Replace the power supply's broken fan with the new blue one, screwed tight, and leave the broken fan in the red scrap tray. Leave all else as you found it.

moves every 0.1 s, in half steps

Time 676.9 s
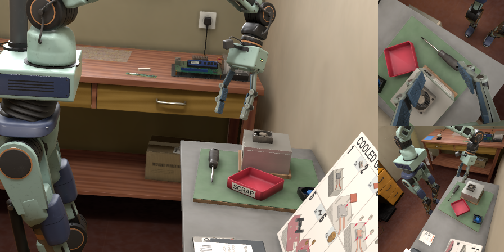C520 R542634669481593469426507567078e489525653

R537500495519538467500
R537500495518538464500
R534500496518538464500
R534498496520538465500
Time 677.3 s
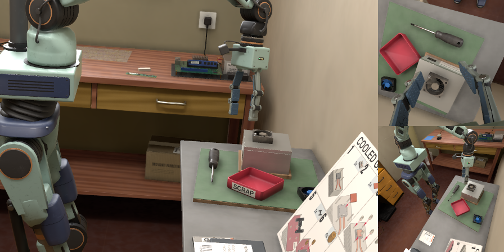C520 R549634668497599484447512584078e482519646

R537498495520538465500
R537500495518538464500
R537500495518538464500
R535500497517538466500
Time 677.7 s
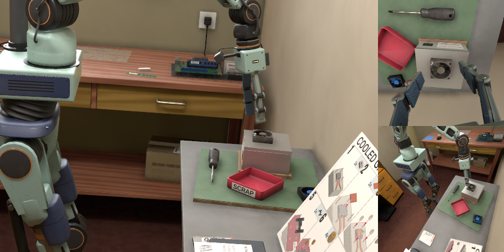C520 R557634667523597496481508598078e476513644

R531504496516534468500
R523510498511528472500
R514516497507520478500
R509518501503514485500e508492553
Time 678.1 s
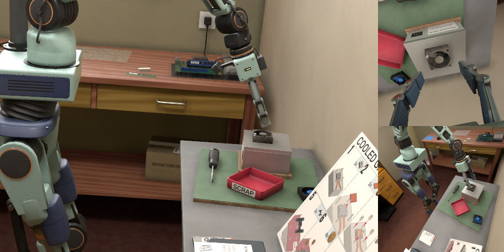C520 R562636667542591498504500600078e474509653

R504516501501508491500e509496544
R500510500501504496500e506498535
R499504497499502497500e501498520
hold
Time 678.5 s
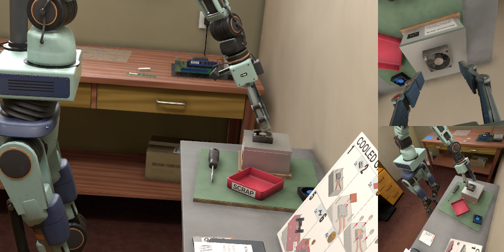C520 R563639666546589497508499600078e476509660

R500500500
hold
hold
hold
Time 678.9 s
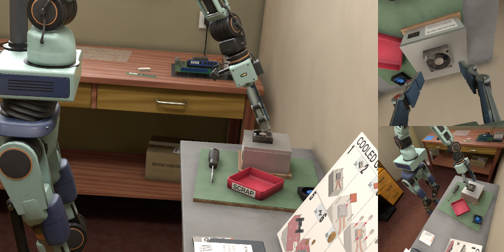C520 R563639666546589497508500600078e476509660

R500504500
R500512500
R500522500
R500526500
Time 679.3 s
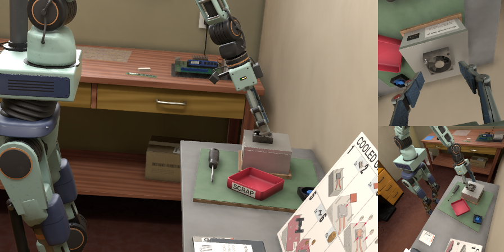C520 R563642666546589497508500600078e477510662

R500526500
R500522500
R500516500
R500508500
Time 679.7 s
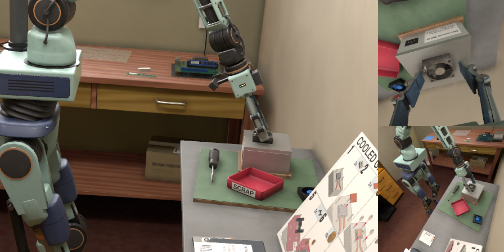C520 R563646667546589497508500600078e480512667

hold
hold
R500500500500500500472
hold
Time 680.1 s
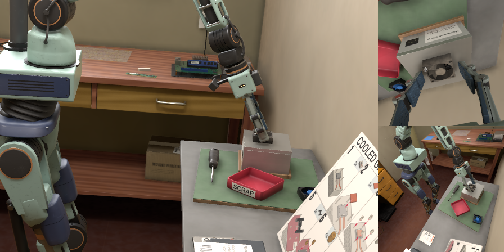C520 R563646666546589497508500600075e480512668

hold
hold
hold
hold
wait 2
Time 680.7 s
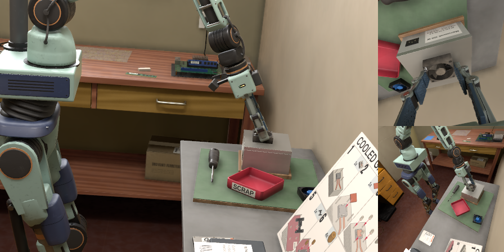C520 R563646666546589497508500600054e480512668

R500496500
R500492500
R500488500
R500488500
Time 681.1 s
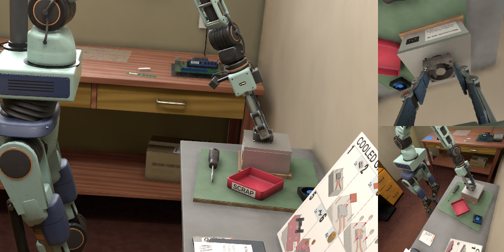C520 R563644666546588496508500600054e479511666

hold
hold
hold
R500494500
R499488497500502500500
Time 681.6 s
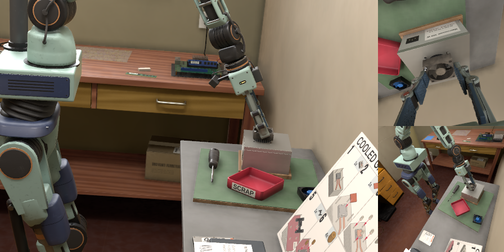C520 R563644666546589497508500600054e479511665

R497482486500506500500
R494480470500510500500
R490482446500518500500
R487488425500528500500
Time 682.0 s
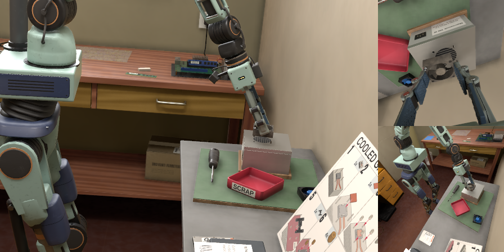C520 R562640662546589494514500599054e476508662

R485494406500534500500
R483500398500536500500e497500483
R482508403500536500500e504508486
R486520412500536500500e516516498
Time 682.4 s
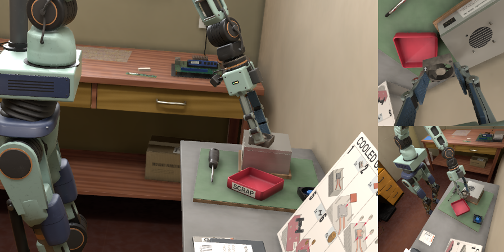C520 R558640639542589482541499591054e475508659

R490540431498532499500e533528519
R493558452497526501500e547542538
R495562471497520501500e549548549
R499558487500512500500e545548548
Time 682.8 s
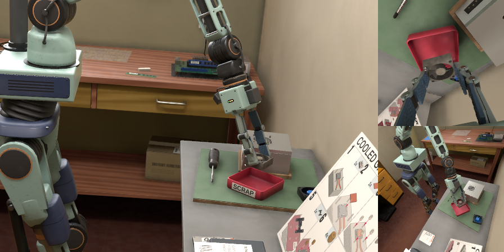C520 R556651628537589473559500581054e484516664

R499538494500506500500e530534539
R499522497e516520523
Re506508509
R500502500
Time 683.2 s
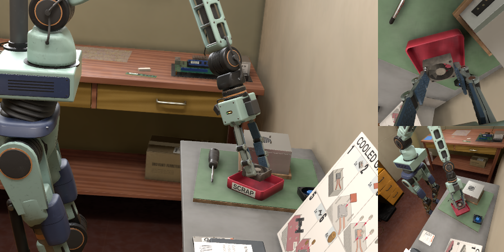C520 R556657627537589472561500579054e488521669

hold
hold
R500504500
R500510500
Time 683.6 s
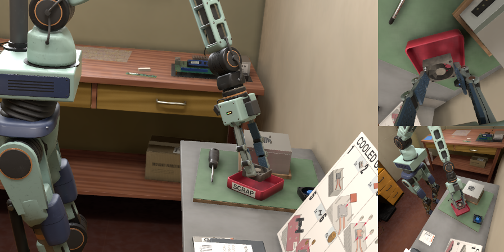C520 R556657627537589472561500579054e488522669

R500520500
R500526500
R500526500
R500522500
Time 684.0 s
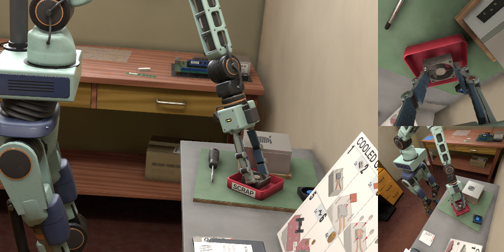C520 R556662627537589472561500579054e491526672

R500518500
R500514500
R500508500
R500504500
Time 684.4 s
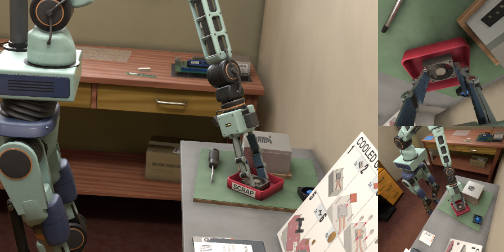C520 R556665627537589472561500579054e493529673

hold
R500500500500500500510
hold
hold
